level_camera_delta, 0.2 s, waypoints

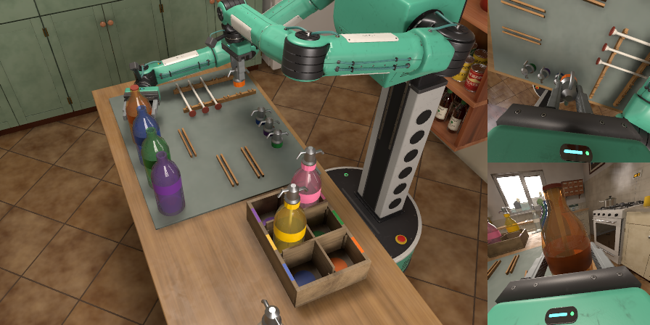R -346 938 1141, 6 0 -100, -100 0 -6, 79. L -30 855 1241, 6 100 -8, -50 10 86, 27. Base. Camera 1055, -1 71 70, 100 2 0

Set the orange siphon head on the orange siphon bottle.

R515475507500500500490 L489476490497496499475 B500500500
